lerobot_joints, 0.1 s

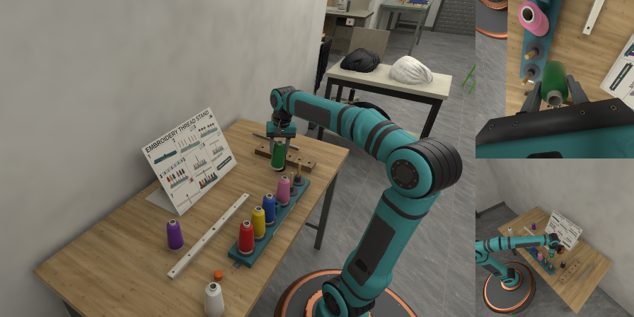R joints 37 -11 111 0 80 29, 450 -288 196, 0 0 -100, 91 41 0, 47. Base. Camera 127 733 883, 37 -74 -57, -89 -45 1
{"j1.pos": 36.6, "j2.pos": -10.8, "j3.pos": 110.9, "j4.pos": 0.1, "j5.pos": 79.6, "j6.pos": 29.4, "grip.pos": 43, "forward.pos": 0.0, "left.pos": 0.0, "turn_left.pos": 0.0}

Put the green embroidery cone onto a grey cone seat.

{"j1.pos": 38.8, "j2.pos": -15.7, "j3.pos": 112.5, "j4.pos": -0.1, "j5.pos": 83.1, "j6.pos": 27.1, "grip.pos": 34, "forward.pos": 0.1, "left.pos": -0.1, "turn_left.pos": 0.0}
